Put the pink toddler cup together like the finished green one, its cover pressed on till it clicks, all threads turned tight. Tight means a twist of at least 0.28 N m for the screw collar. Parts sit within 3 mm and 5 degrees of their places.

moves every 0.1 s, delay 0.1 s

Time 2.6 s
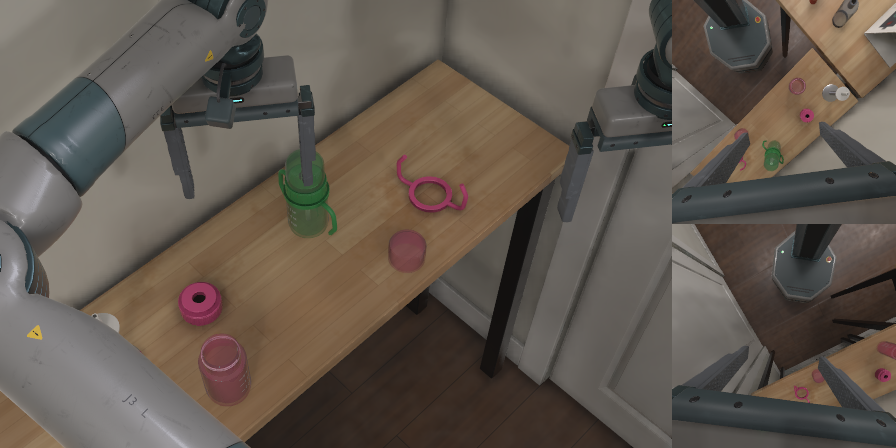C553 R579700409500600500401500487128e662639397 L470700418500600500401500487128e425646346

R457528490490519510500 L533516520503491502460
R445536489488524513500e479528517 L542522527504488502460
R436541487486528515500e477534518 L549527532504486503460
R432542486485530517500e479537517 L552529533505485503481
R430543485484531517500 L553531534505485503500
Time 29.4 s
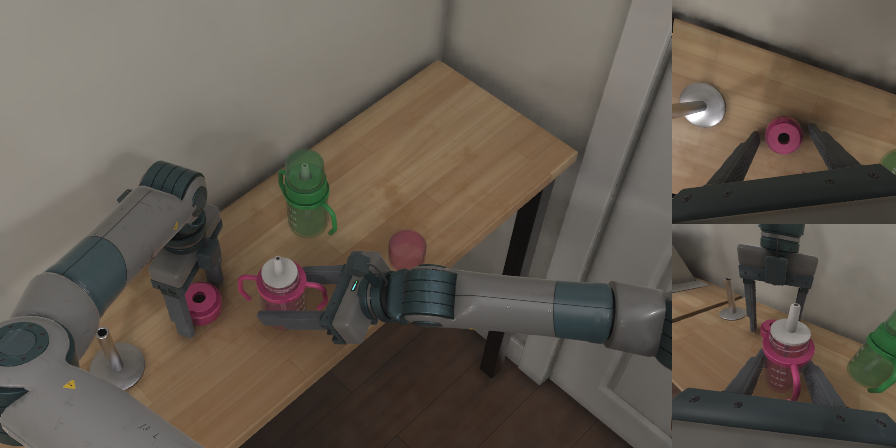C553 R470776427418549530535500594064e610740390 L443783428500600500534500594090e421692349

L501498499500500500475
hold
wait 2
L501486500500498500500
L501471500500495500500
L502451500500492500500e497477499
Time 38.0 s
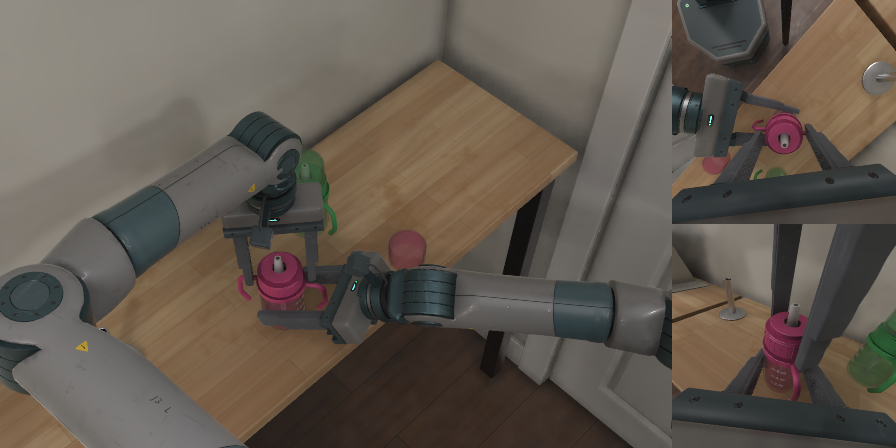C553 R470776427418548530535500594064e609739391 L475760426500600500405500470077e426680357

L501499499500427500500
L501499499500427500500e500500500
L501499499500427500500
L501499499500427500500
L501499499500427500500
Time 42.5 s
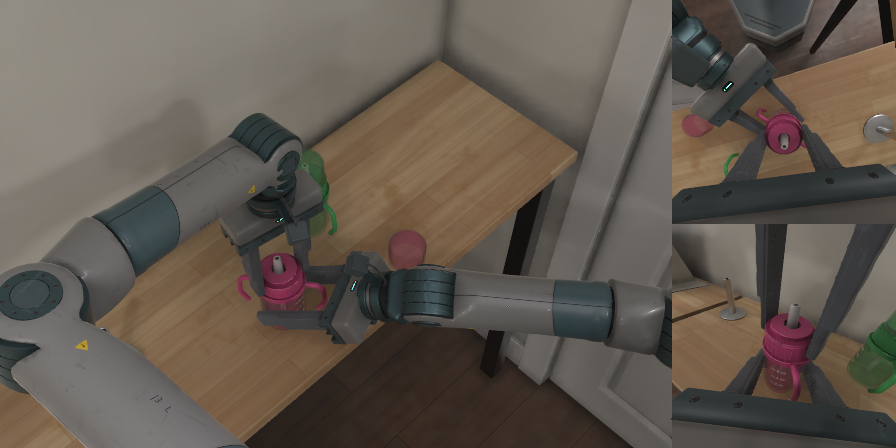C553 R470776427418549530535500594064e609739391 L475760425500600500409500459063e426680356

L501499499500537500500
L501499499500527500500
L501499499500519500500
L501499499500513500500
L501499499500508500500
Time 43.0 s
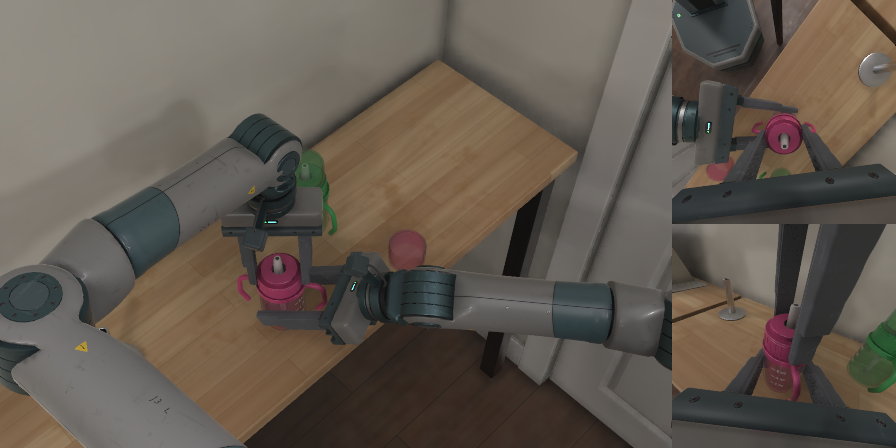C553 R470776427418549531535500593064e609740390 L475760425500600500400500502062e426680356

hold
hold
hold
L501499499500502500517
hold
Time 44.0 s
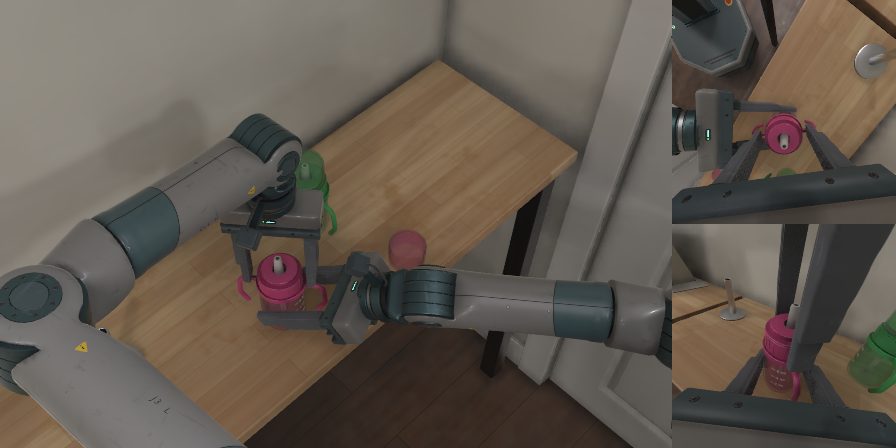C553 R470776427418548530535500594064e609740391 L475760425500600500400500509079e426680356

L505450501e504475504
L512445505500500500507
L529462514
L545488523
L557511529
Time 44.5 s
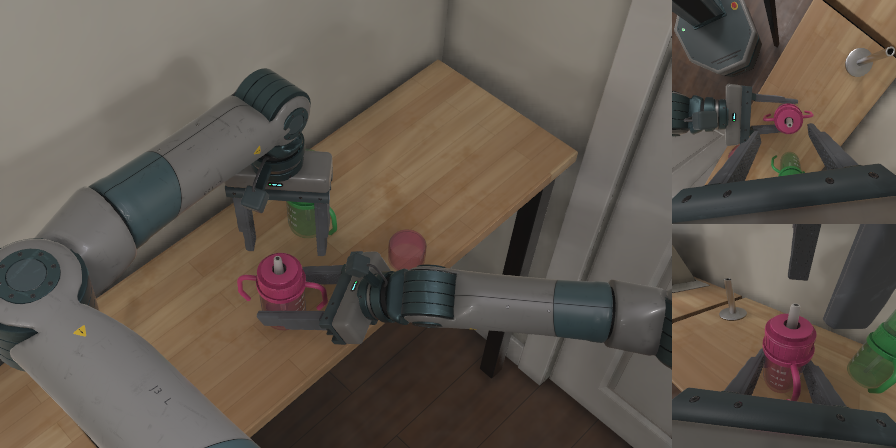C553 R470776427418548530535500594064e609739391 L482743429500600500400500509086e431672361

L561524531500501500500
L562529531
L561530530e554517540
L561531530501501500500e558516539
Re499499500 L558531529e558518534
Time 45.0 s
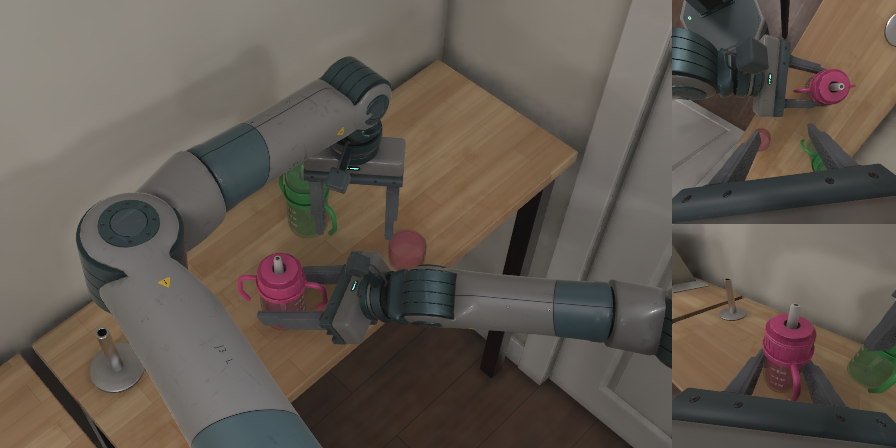C553 R470776427418548530535500594064e609739391 L506755443500600499401500510086e451678379

L551530525501501500500
L541529520501501500500
L526525512
L515520507501501500500
L506512502
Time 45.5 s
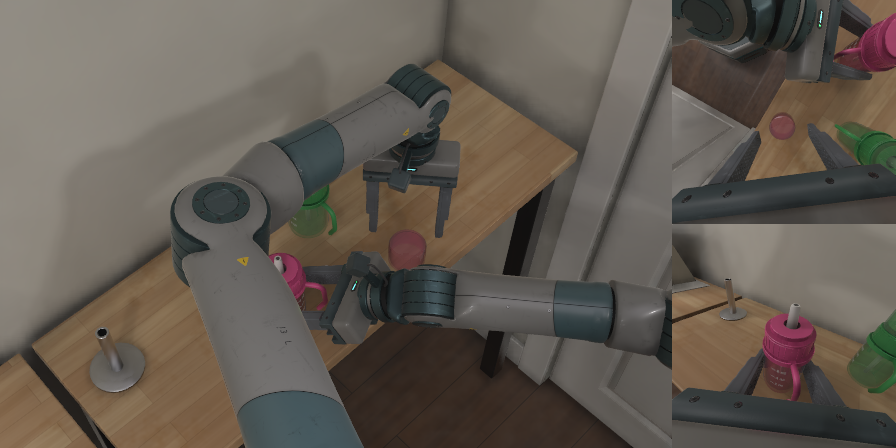C553 R470776427418548530534500594064e609739390 L522766451500600499401500511086e467684387

hold
hold
L501500499
hold
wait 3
L500499500
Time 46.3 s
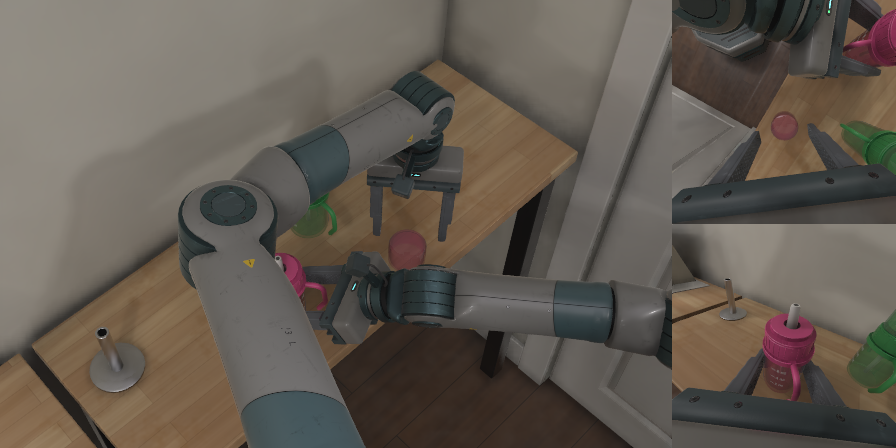C553 R470776427418548530534500594064e609739390 L522768451500600500401500512086e468685387

hold
hold
hold
L501510499
L501521499
L500531498
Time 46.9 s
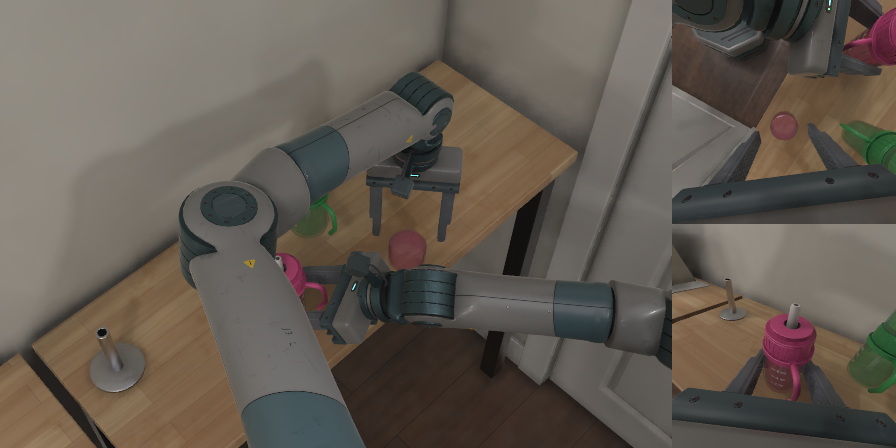C553 R470776427418548530535500594064e609739390 L522771451500600500401500512086e468687387

L500534499
L500530499
L501524499
L501514499
hold
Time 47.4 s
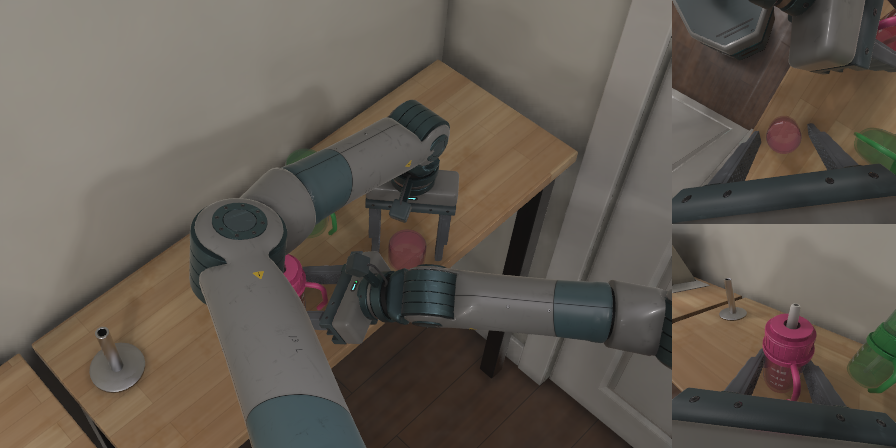C553 R470776427418548530535500594064e609739390 L522782451500600500401500512086e470693387

hold
hold
hold
L500499499500500500460
L500499499500500500460
L500498499500500500460
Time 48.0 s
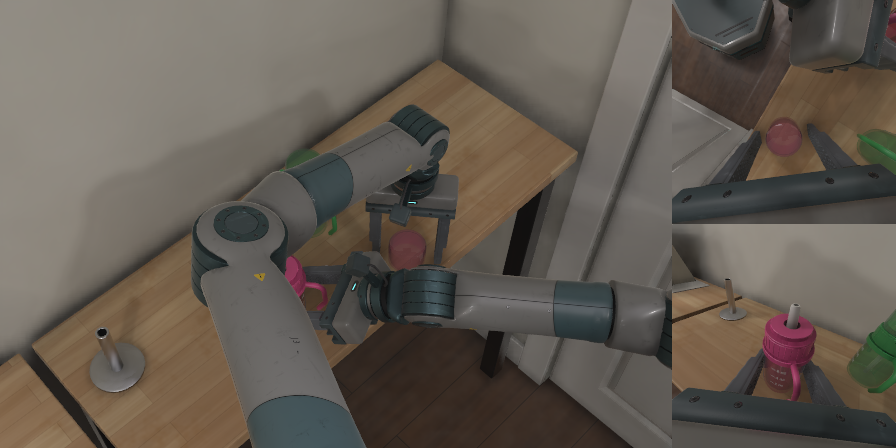C553 R470776427418548530535500594064e609739390 L522783451500600500401500512059e470694387

L501498499500500500483
hold
L501499499
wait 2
L501485499
L500470499
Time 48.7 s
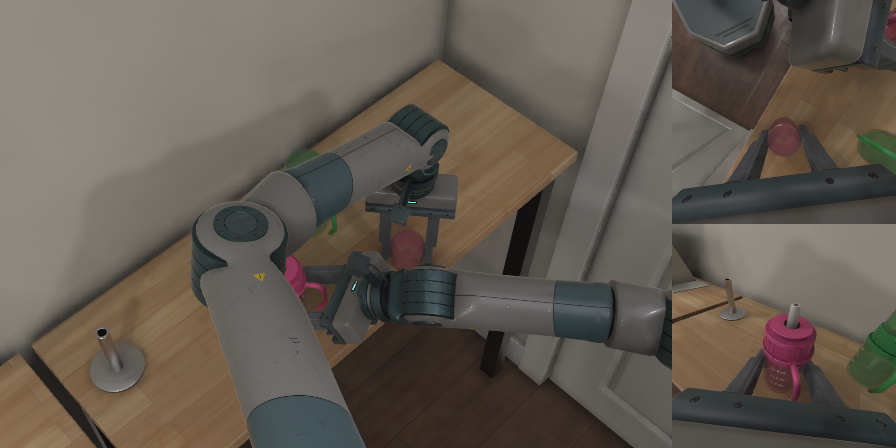C553 R470776427418548530535500594064e609739390 L522782451500600500401500512054e470694387

L497450498
L492440494
L481435489
L469439482
L456448475
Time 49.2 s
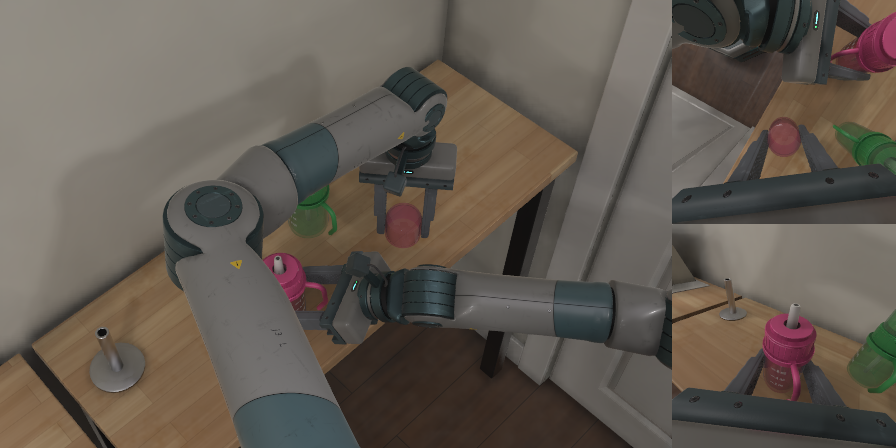C553 R470776427418548530534500594064e609739390 L517760449500600501401500512054e461681384

L448458470
L442466468
L440470467e450482464
L439472466
L440473466499499501500
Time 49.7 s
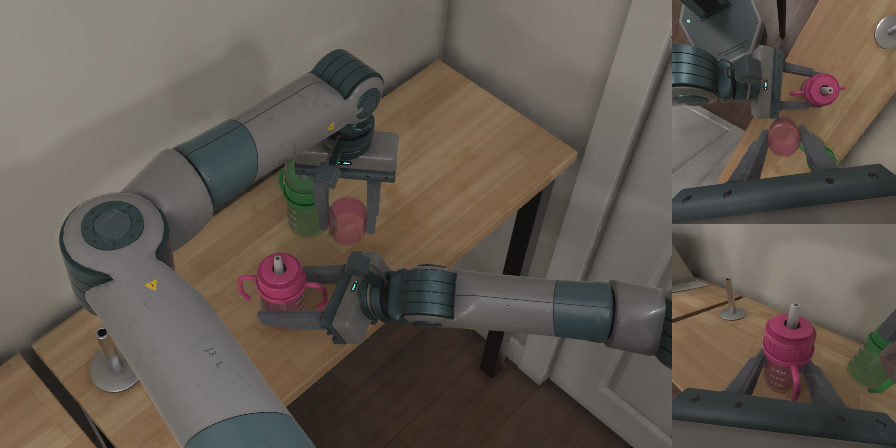C553 R470776427418548530535500594064e609739391 L494745436501600501401500512054e440672370

L444480468
L451489472
L465507480
L479521488
L491527494
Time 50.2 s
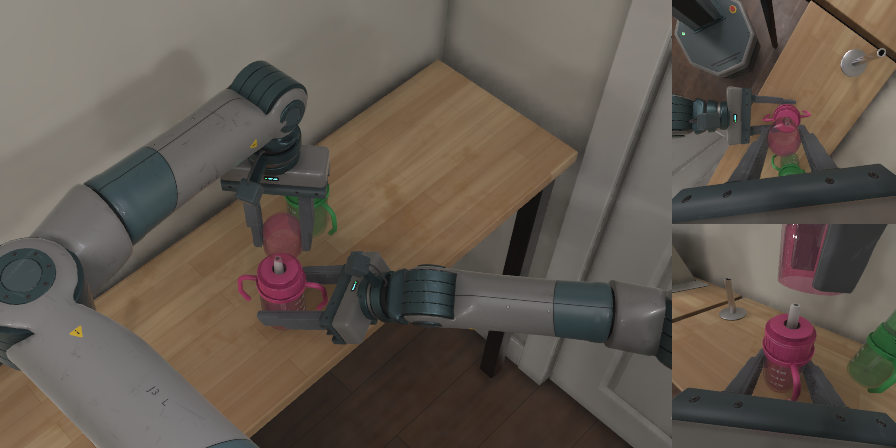C553 R470776427418549530535500594064e609739391 L475743426500600500401500511054e427672357

L498524497
L500515499
hold
hold
hold
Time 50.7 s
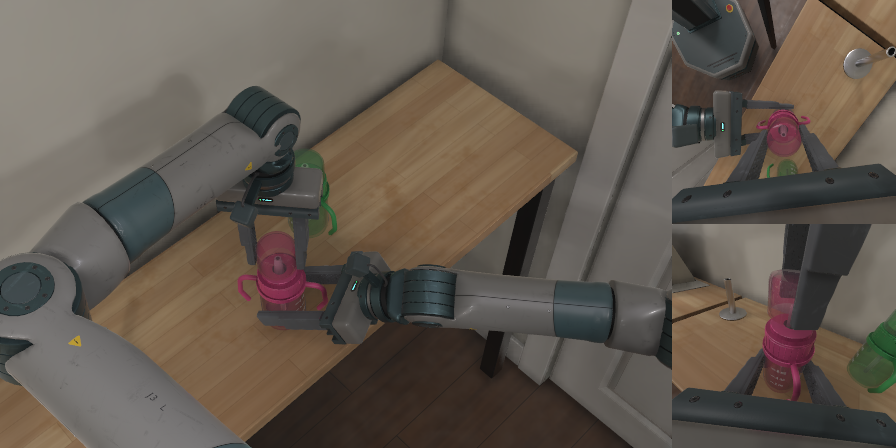C553 R470776427418548530535500594064e609739391 L474750425500600500401500511057e426675356

hold
L502503499
L502508499
L502511499
L501512499
L501512499
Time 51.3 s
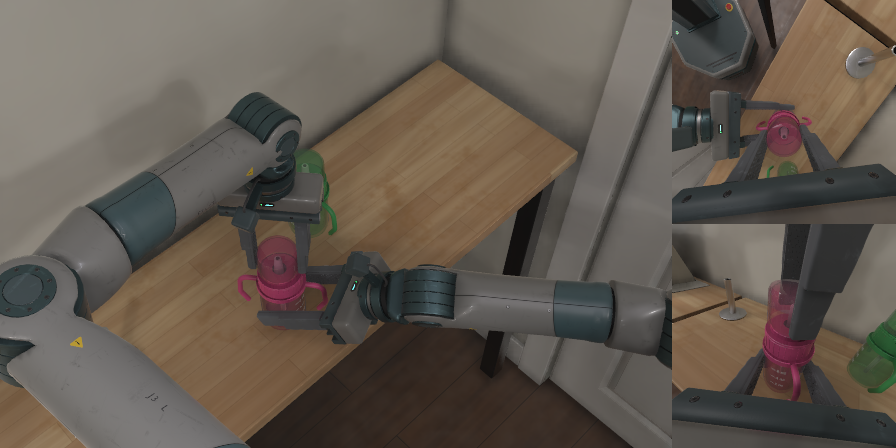C553 R470776427418548530535500594064e609739391 L475753426500600500401500511059e426677356

L501512499
L500515499
L500517499
R500500499500500498500 L499518499e503505505
hold
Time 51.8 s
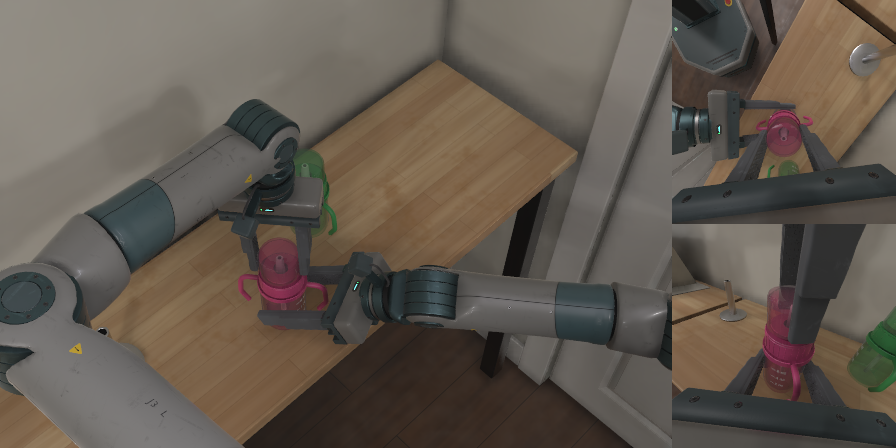C553 R471776427417547530535501594064e610740390 L475754426502600502401501511059e425678356

R500500499
hold
hold
hold
L500507499
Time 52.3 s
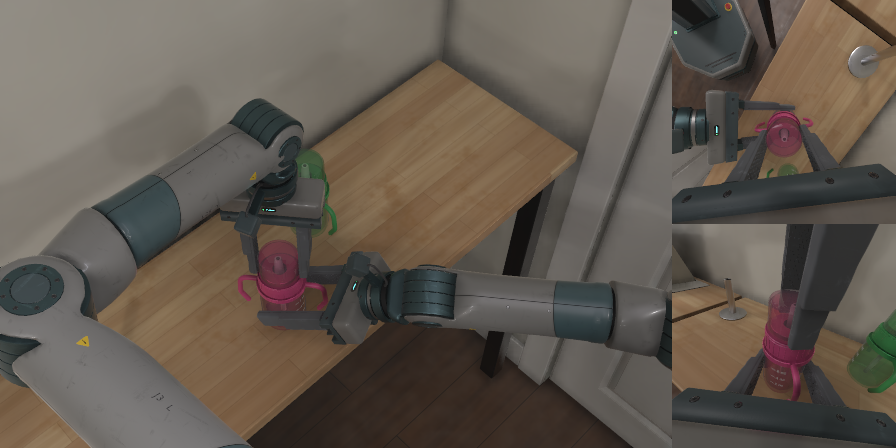C553 R470776427418549530535500594064e609739391 L475755426500600499401500511059e427677357

L500503499
L500499499
L500496499
L500495499
hold
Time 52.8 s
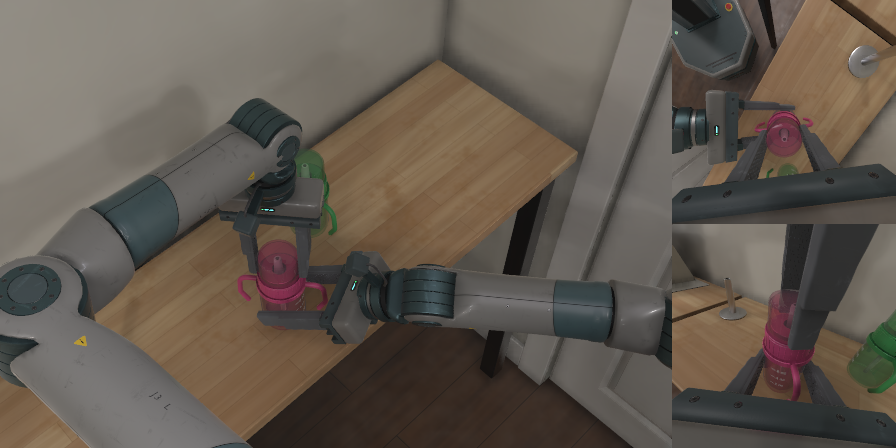C553 R470776427418549530534500594064e609739391 L475755426500600499401500511059e426677357

hold
hold
L502496499
hold
L501498499
L501500499
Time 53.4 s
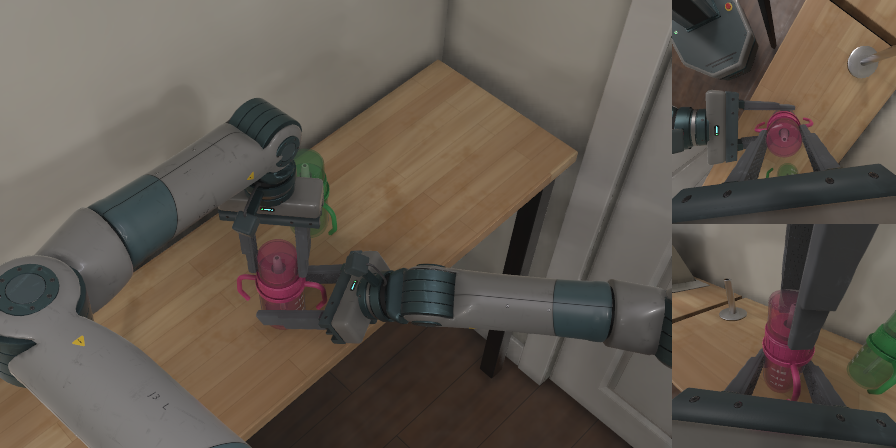C553 R470776427418549530534500594064e609739391 L475755426500600499401500511059e426677357

R502501500499500500511 L501501499
hold
hold
hold
R501499499 L501500499500487500500
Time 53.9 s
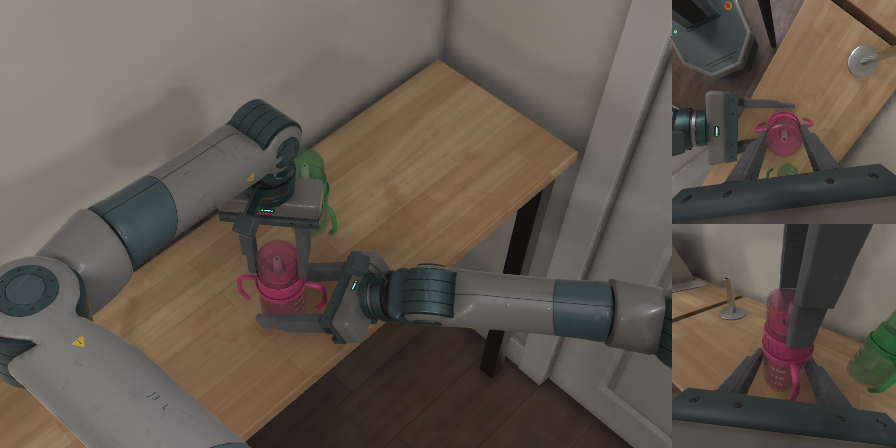C553 R470776427418549530534500594075e609739391 L475755426500600500401500511059e426677356

L501500499500465500500
L501500500500445500500
L501500500501433500500e501500501
L501500500501428500500
L501500500501427500500
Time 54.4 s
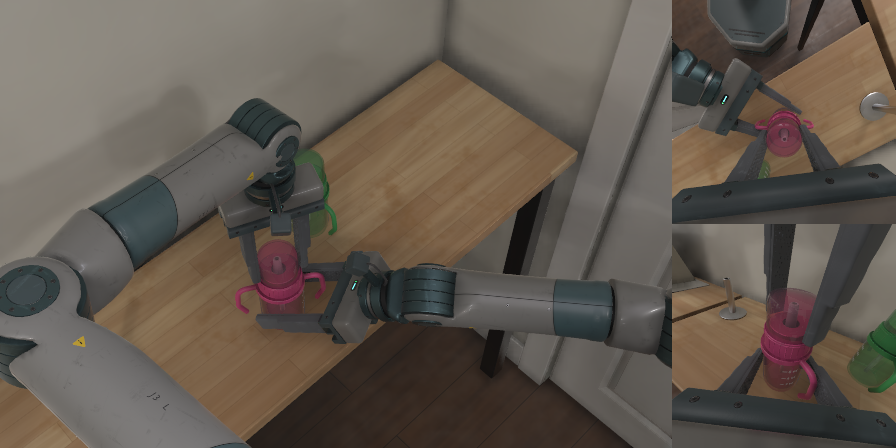C553 R470776427418549530534500594075e609739391 L475755426500600499417499444059e426677357

L500500500501426500500
L500500500501426500500e501500501
L500500500500426500500
L500500499500427500500
L500500499500432501500
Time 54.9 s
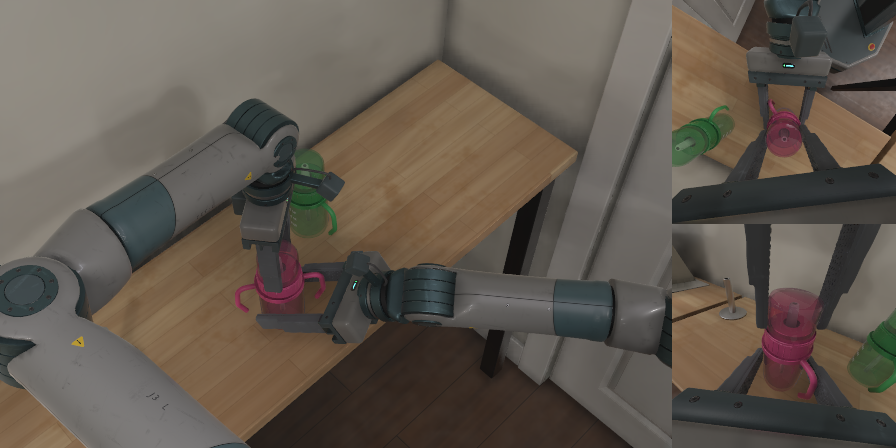C553 R470776427418549530534500594075e609739391 L475755426501600500507499400059e426677356

L500499498500443501500
L500499498500459501500
L500500499500477501500
hold
hold
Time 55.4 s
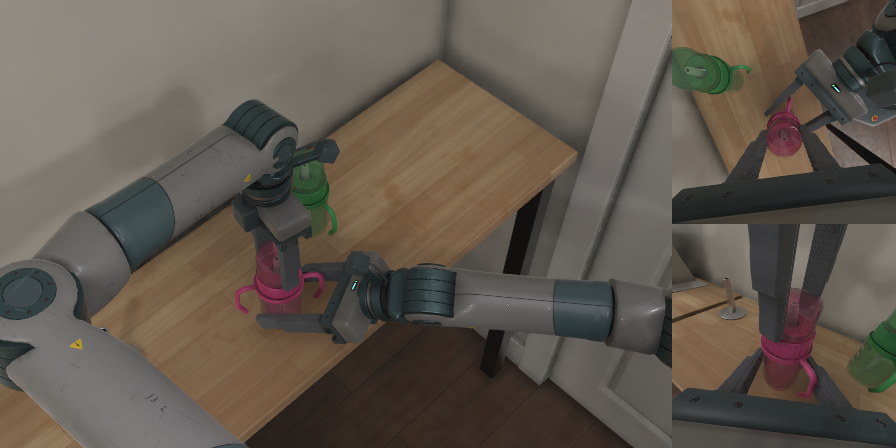C553 R470776427418549530534500594075e609739391 L474755426501600500558499418059e426677356

hold
L500500499
L500500499500499500500
L500500499500496501500
L500500499500493501500e502498502
L500500499500494501500
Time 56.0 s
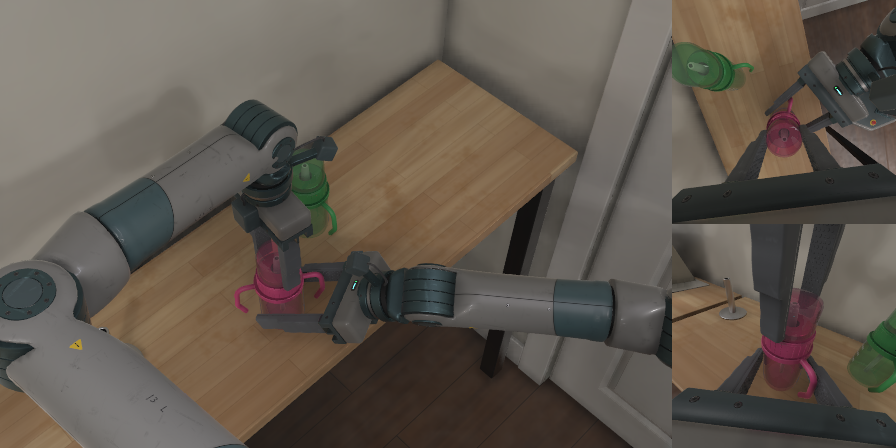C553 R470776427418549530534500594075e609739391 L474755426501600500561499421059e426678356

R501498499500500500521 L500500499500496501527
hold
hold
R501499499
R503497498 L502496499
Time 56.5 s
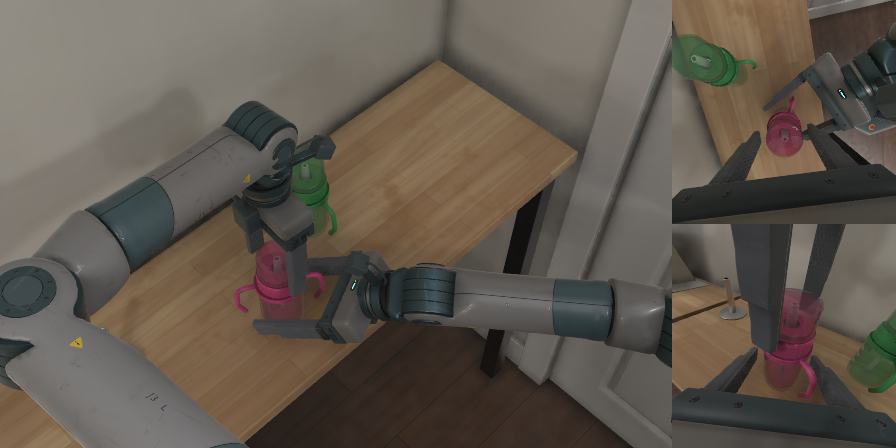C553 R470776427418549530534500594096e609739391 L474755426500600500565500424086e426677356

R511491495 L502487498
R523483491 L502475499
R536472485 L502460499
R545465482 L503450499
R546464481 L503449498
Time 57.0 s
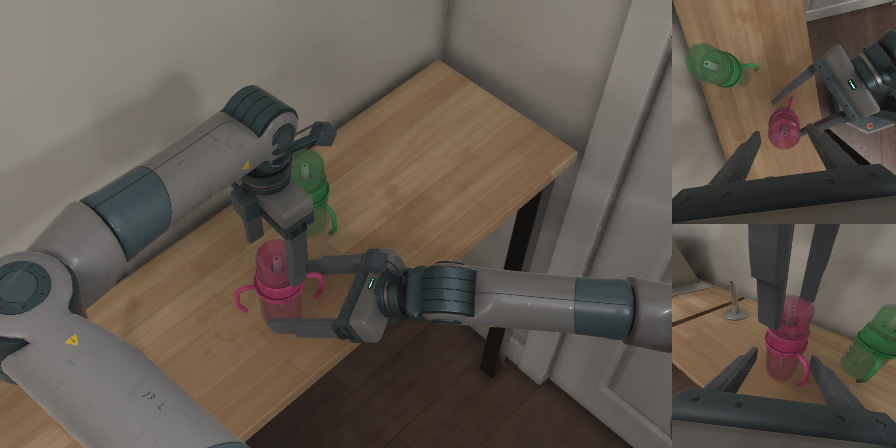C553 R480769424418549530535500594096e620739392 L474745426500600500565500424086e426672356

R541468483e540493506 L502454498
R532475487e530492505 L502465499
R522482491e521493504 L501475499
R513489494e512495503 L501485499
Re506497502
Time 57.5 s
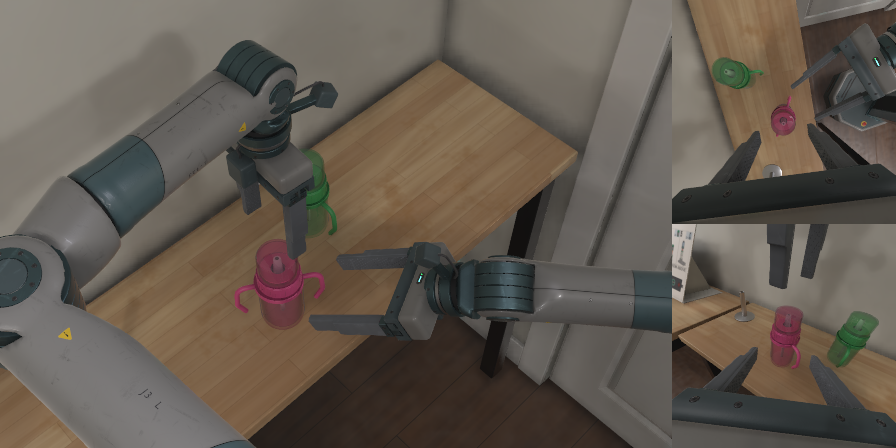C553 R493759419418549530535500594096e632737394 L475731425500600500565500424086e426666355

hold
hold
hold
R501499498501500500500
hold
hold
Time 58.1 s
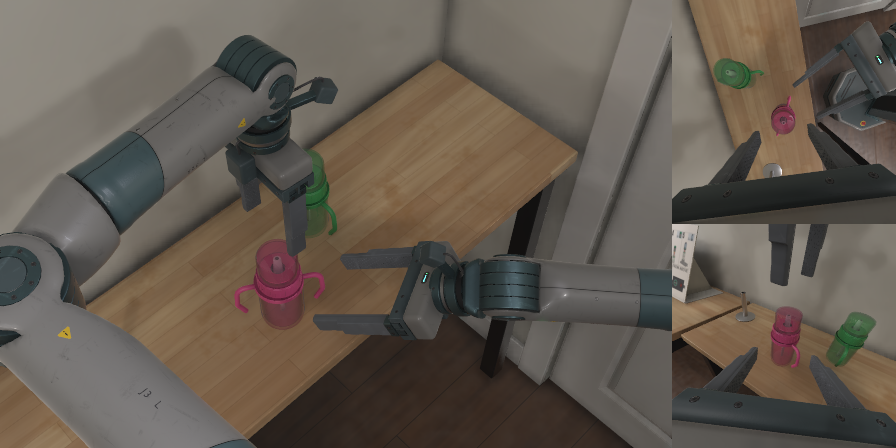C553 R493759419418549530535500594096e632737394 L475731425500600500565500424086e426666355

R501499499
hold
hold
hold
hold
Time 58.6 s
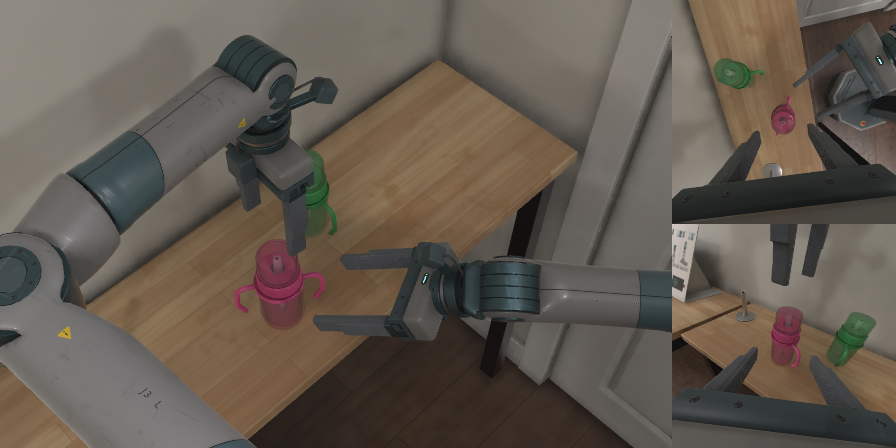C553 R493759419418549530535500594096e632737394 L475731425500600500565500424086e426666355

hold
hold
hold
hold
hold
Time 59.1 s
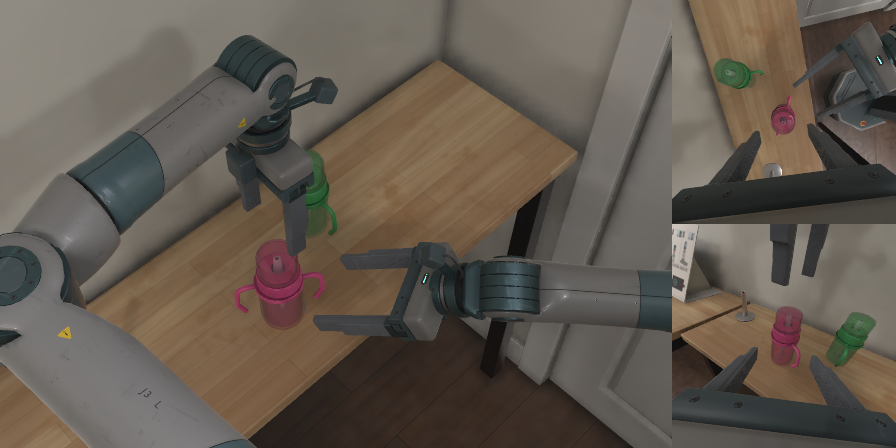C553 R493759419418549530535500594096e632737394 L475731425500600500565500424086e426666355

done
